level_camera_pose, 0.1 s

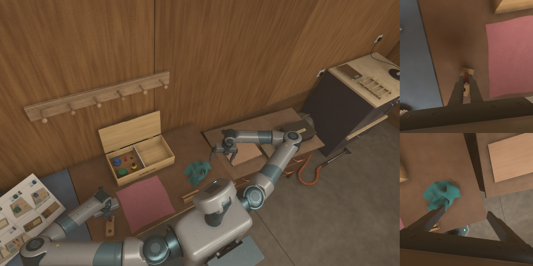R 340 1376 899, 0 100 0, 100 0 8, 128. L -302 1467 515, -1 100 0, 85 0 52, 15. Base. Camera 1537, 11 77 62, 99 -14 0
R585844475500600500600500508128 L424867379499600500585500552015 B500500500

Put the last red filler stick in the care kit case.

L425855379500600500585500552009
